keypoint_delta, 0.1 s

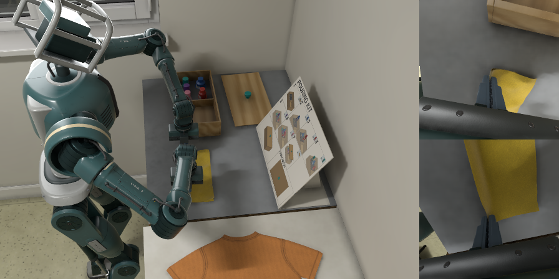R -65 1381 1064, -2 100 0, 100 2 8, 2. L -83 1380 1276, -1 100 0, 100 1 9, 2. Base. Camera 1421, 1 72 69, 100 -1 0

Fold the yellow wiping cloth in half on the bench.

R479516498504500500495500500 L479517498495500500504500500
